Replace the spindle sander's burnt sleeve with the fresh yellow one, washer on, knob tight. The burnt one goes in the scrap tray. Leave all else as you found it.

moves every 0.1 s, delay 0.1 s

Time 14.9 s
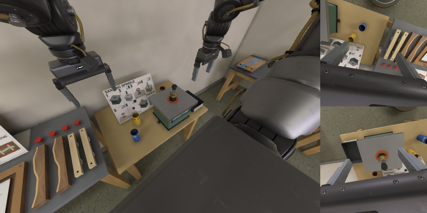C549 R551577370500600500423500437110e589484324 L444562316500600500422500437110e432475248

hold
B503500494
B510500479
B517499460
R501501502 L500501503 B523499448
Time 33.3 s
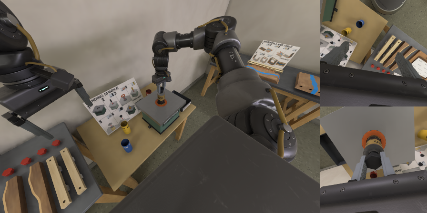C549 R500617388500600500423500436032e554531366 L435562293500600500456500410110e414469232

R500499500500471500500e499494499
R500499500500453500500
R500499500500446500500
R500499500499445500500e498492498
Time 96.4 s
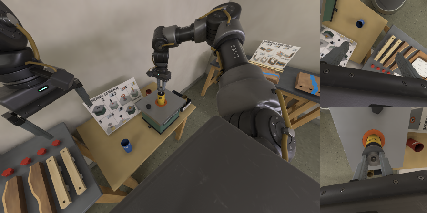C549 R500615388500600500421500561027e552523365 L435561293500600500456500410110e414469232

R500516499
R500514500
R500511500
R500505500
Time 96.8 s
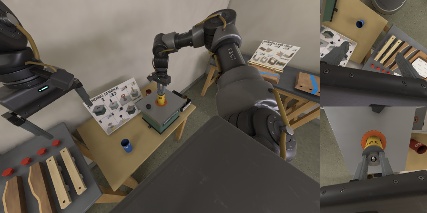C549 R500620388500600500421500561027e552527365 L435561293500600500456500410110e414469232

R500501499
hold
hold
R500500500500500500521
hold
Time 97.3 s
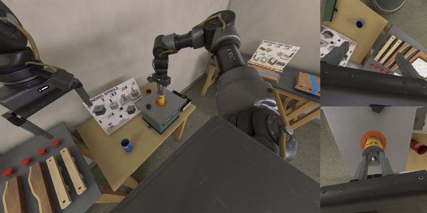C549 R500620388500600500421500561027e552527366 L435561293500600500456500410110e414470232

hold
hold
R500498499
R500492499
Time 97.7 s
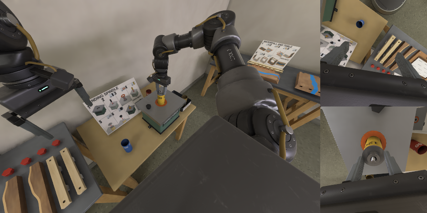C549 R500620388500600500421500561048e552527366 L435561293500600500456500410110e414470232

R498485499
R492475495
R483471488
R469480477
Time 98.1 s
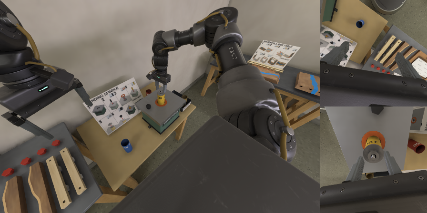C549 R498613387500600500421500561048e551522364 L435561293500600500456500410110e414470232

R458494470
R456510470
R461522474
R477536484
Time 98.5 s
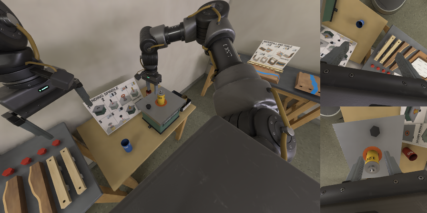C549 R482612376500600500421500561048e536523365 L435561293500600500456500410110e414470232

R491541494
R500533500
R501521500
R501510500
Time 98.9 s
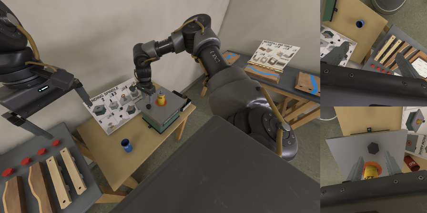C549 R478626373500600500421500561048e532531366 L435561293500600500456500410110e414469232

hold
hold
hold
R500504500
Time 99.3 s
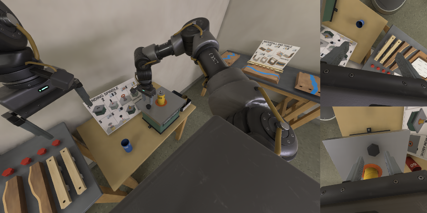C549 R478628373500600500421500561048e533532367 L435561293500600500456500410110e414470232

R501510500
R501517500
R500522501
R500524500
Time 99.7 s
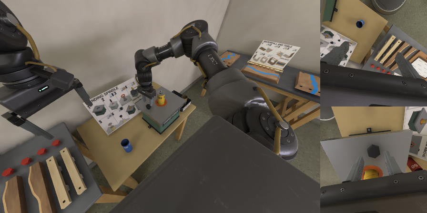C549 R478634373500600500421500561048e531536367 L435561293500600500456500410110e414470232

R500523500
R501518500
R500513500
R500506500501500500500
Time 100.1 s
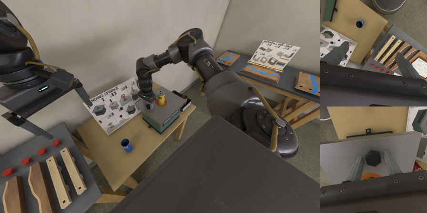C549 R478642373500600500421500561048e530541367 L435561293500600500456500410110e414470232

hold
hold
R500500499500500500467
hold
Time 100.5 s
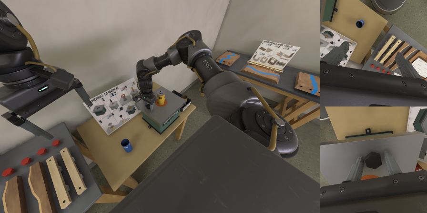C549 R478643373500600501421500561048e530542368 L435561293500600500456500410110e414470232

R500500500
hold
hold
hold
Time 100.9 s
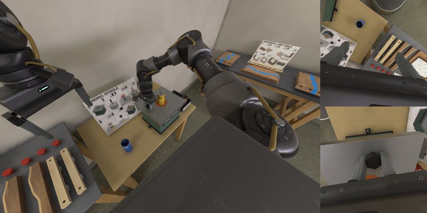C549 R478643373500600500421500561031e530542368 L435561293500600500456500410110e414470232

R500498499
R500493500
R500486500
R500473500
R500460500e507472497
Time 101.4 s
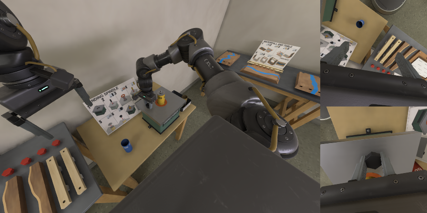C549 R478637373500600501421500561031e531538367 L435561293500600500456500410110e414470232

R500449500e507466495
R501446500e507464493
R505445502
R511449507
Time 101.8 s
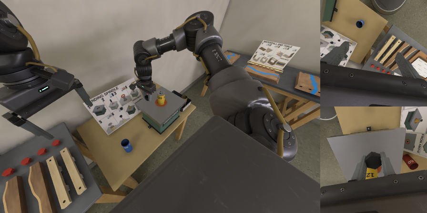C549 R479616374500600501421499561031e535524365 L435562293500600500456500410110e414470232

R524464517
R537480525
R541492528499500500500
R538498527
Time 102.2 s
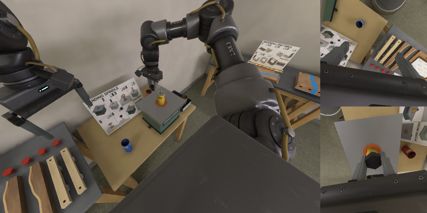C549 R492605382500600500421500561031e548519364 L435562293500600500456500410110e414470232

R527500520
R517500512
R507499504
hold
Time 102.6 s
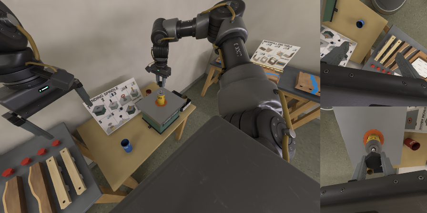C549 R500605388500600500421500561031e554520363 L435562293500600500456500410110e414470232

hold
hold
R500506500
R500512500
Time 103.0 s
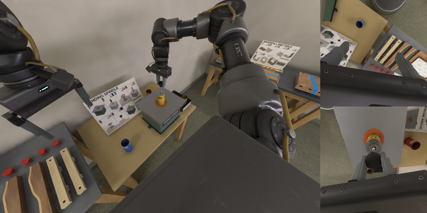C549 R500606388500600500421500561031e553520363 L435561293500600500456500410110e414470232

R500518500
R499521500
R499518500
R500511500
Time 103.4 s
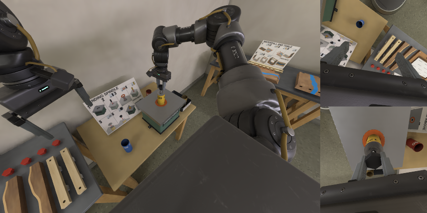C549 R500614388500600500421500561031e553525365 L435562293500600500456500410110e414470232

R500507499
R500506499
hold
hold
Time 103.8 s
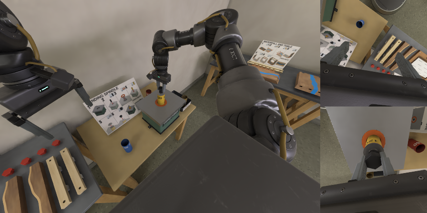C549 R500616388500600500421500561031e553526365 L435562293500600500456500410110e414470232

hold
R499500499500522500500
R499500499500544500500e500504501
R499500499500553500500
R499500499500554500500
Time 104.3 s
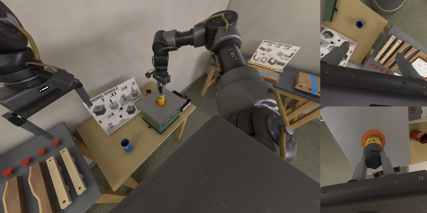C549 R500616388500600500450500587031e553528366 L435561293500600500456500410110e414470232

R499500499500555500500
R499500499500555500500e500500500
R499500499500554500500e499496499
R499500500500555500500
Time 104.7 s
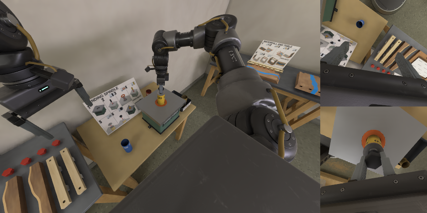C549 R500616388500600500525500597031e553528366 L435561293500600500456500410110e414470232

R499500500500555500500
R499500500500555500500e499499500
R499500500501554500500e499495499
R499500500501554500500
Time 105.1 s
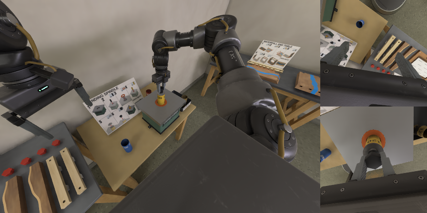C549 R500616388500600500586500550031e553528366 L435561293500600500456500410110e414470232

R499500500500554500500e500500500
R499500500500554500500e500496499
R499500500501555500500
R499500500501555500500e500504501
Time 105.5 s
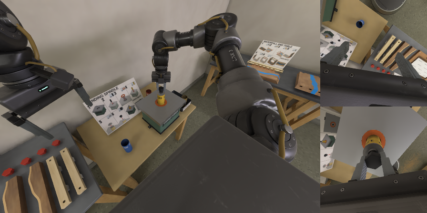C549 R500616388500600500597500475031e553529366 L435561293500600500456500410110e414470232

R499500500500554500500e499499500
R499500500500553500500
R500500500501555500500e502501500
R500500500500555500500e500500500
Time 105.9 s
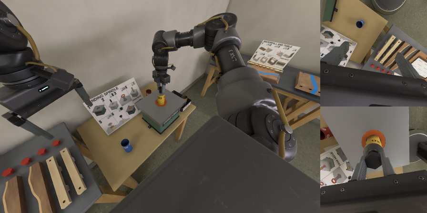C549 R500616388500600500552500414031e553529366 L435561293500600500456500410110e414470232

R500500500500555500500e499496499
R500500500501554500500
R500500500500554500500
R500500500500553500500e499499500
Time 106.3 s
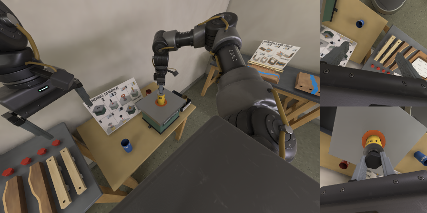C549 R500616388500600500467500406031e554529366 L435561293500600500456500410110e414469232

R500500499500555500500
R500500499500554500500e500500500
R499500499500554500500
R499500499500550500500
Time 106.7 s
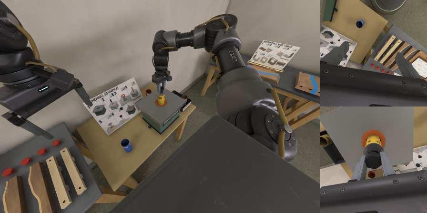C549 R500616388500600500415500448031e554529366 L435561293500600500456500410110e414470232

R499500499500533500500
hold
hold
R500500499500500500500
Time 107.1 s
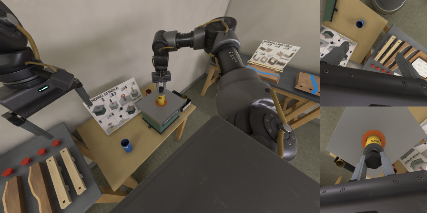C549 R500616388500600500401500485031e554531366 L435561293500600500456500410110e414470232

R500500499500500500515
hold
hold
hold
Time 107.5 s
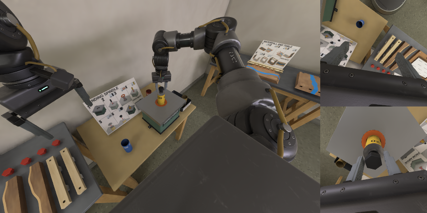C549 R500616388500600500401500485046e554531366 L435561293500600500456500410110e414470232

R500499500500496500500
R500499500500478500500
R500500500500457500500e497493499
R500500500500446500500
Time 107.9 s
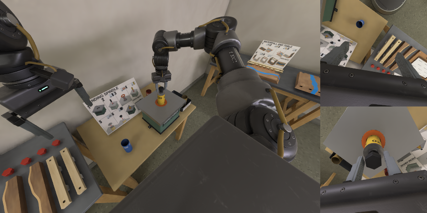C549 R500616388500600500416500446046e554530366 L435562293500600500456500410110e414470232

R499499500500444500500
R500500499500445499500
R500500500500444500500e497492498
R500500500500445500500
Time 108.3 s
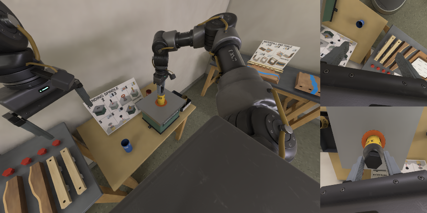C549 R500616388500600500470500405046e553527366 L435562293500600500456500410110e414470232

R500499500500444500500
R500499500500444500500e497492498
R500499500500444500500
R500500499500444500500e500499500
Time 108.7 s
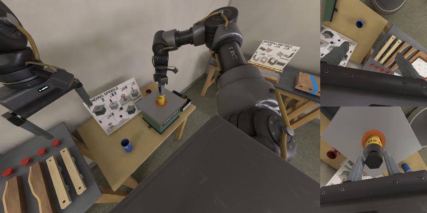C549 R500616388500600500548500412046e552524365 L435561293500600500456500410110e414470232

R500500500500444500500
R500500500500445500500
R500500500500444500500e501501500
R500500500500444500500
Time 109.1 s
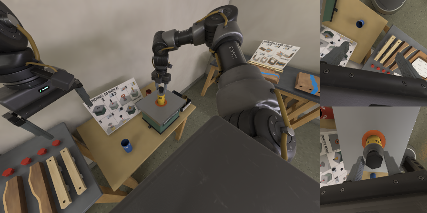C549 R500616388500600500597500474046e552524365 L435562293500600500456500410110e414470232

R500500500500444500500
R500499500500444500500e501501500
R500499500500445500500
R500500500500445500500
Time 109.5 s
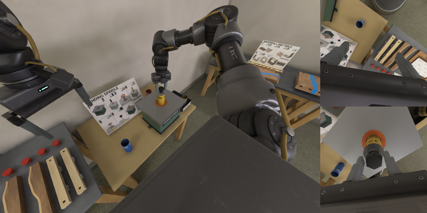C549 R500616388500600500585500552046e552524365 L435561293500600500456500410110e414469232

R500500500500445500500e502500500
R500500499500444500500
R500500499500445500500
R499499500500444500500e500500500
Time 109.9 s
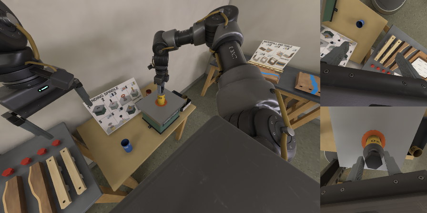C549 R500616388500600500523500597046e552523365 L435561293500600500456500410110e414469232

R500500500500443500500
R500500500500445500500
R500500500500447500500e501503501
R500499499500466500500
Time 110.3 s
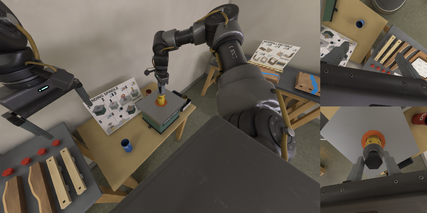C549 R500616388500600500446499584046e552524365 L435561293500600500456500410110e414470232

hold
R500500500500498500500
hold
hold
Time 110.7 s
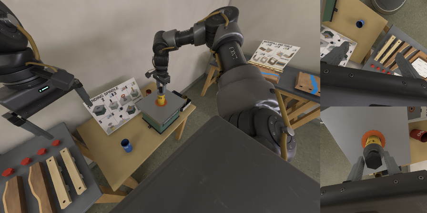C549 R500616388500600500437500578046e552525365 L435562293500600500456500410110e414470232

R500499500500500500469
hold
R500500500
hold
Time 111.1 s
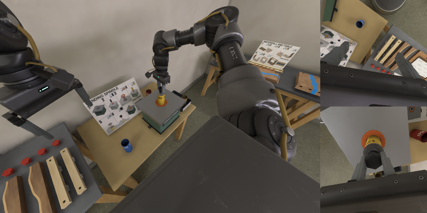C549 R500616388500600500437500578032e553525365 L435562293500600500456500410110e414470232

R500500500500504499500
R500500500500523500500
R500500500500543500500
R500500500500553500500
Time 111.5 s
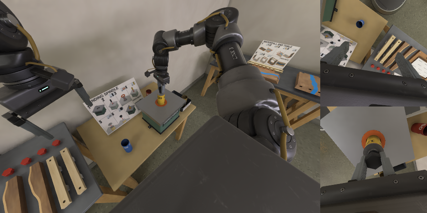C549 R500616388500600500463500593032e553526365 L435562293500600500456500410110e414470232

R500500500500556500500
R500500500500556500500
R500500499500556500500
R500500499500555500500e499500500
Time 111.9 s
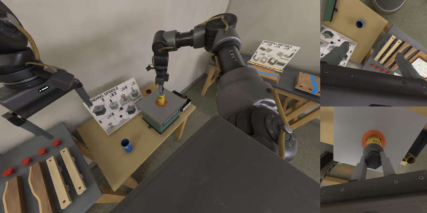C549 R500616388500600500542500591032e554530366 L435562293500600500456500410110e414470232

R500500499500555500500e499495499
R500500499500555500500
R499500499500556500500e502501500
R499500499500556500500e501497499
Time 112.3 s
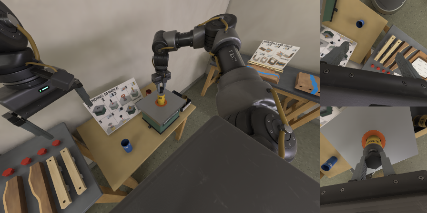C549 R500616388500600500594500533032e553529366 L435562293500600500456500410110e414470232

R499500499500556500500
R499500499500556500500
R499500499501555500500e500500500
R499500499501556500500e499496499
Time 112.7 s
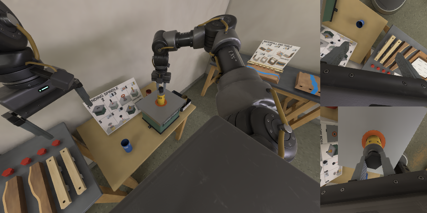C549 R500616388500600500585500447032e553529366 L435561293500600500456500410110e414470232

R499500499500556500500
R499500499500555500500e500500500
R499500499501556500500e498498500
R499500499501556500500
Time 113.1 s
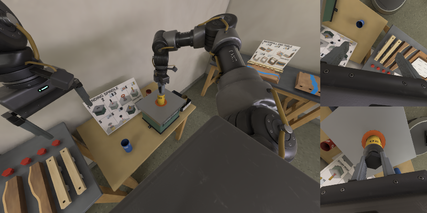C549 R500616388500600500530500405032e553529366 L435561293500600500456500410110e414470232

R499500499500556500500e501501500
R499500500500555500500e499496499
R499500500501555500500
R499500500500556500500
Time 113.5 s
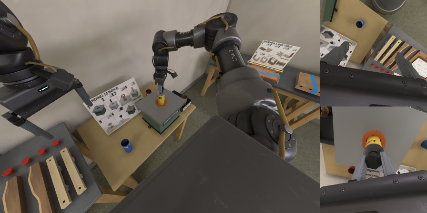C549 R500616388500600500453500412032e553529366 L435561293500600500456500410110e414470232

R499500500500556500500e499499500
R499500500501556500500
R499500500501552500500e499500500
R499500500500534500500
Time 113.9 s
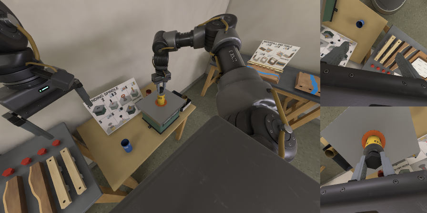C549 R500616388500600500404500472032e554529366 L435562293500600500456500410110e414470232

R499500500500512500500
hold
hold
R499500500500500500514
hold
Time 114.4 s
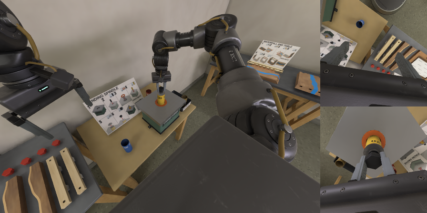C549 R500616388500600500401500483032e553529366 L435561293500600500456500410110e414470232

hold
hold
R501500500500488500500
R501500500500467500500
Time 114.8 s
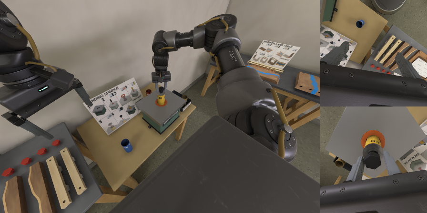C549 R500616388500600500402500482046e554529366 L435561293500600500456500410110e414470232

R500500500500450500500
R500500499500444500500e497491498
R500499499500444500500
R500499500500445500500
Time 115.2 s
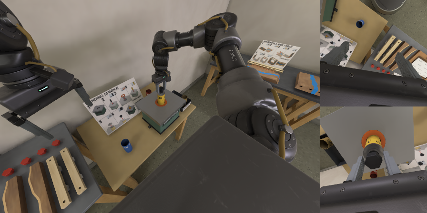C549 R500616388500600500436500423046e553526365 L435561293500600500456500410110e414470232

R500500500500444500500
R500500500500444500500e496491498
R499499500500444500500e498495499
R500499500500445500500
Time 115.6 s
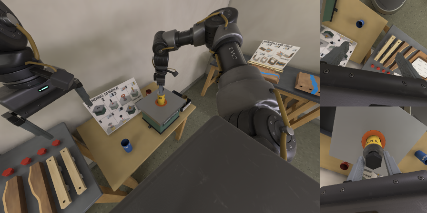C549 R500616388500600500511500401046e552524365 L435561293500600500456500410110e414470232

R500500500500444500500
R500500500500444500500e501504501
R500500500500444500500
R501500500500445500500
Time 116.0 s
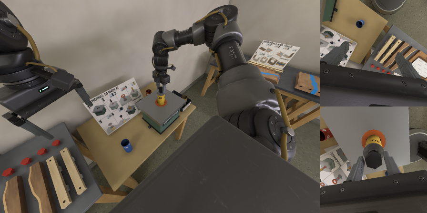C549 R500616388500600500585500448046e552525365 L435562293500600500456500410110e414470232

R500500499500445500500e501500500
R500500499500445500500
R500500500500444500500
R500499500500444500500e501500500
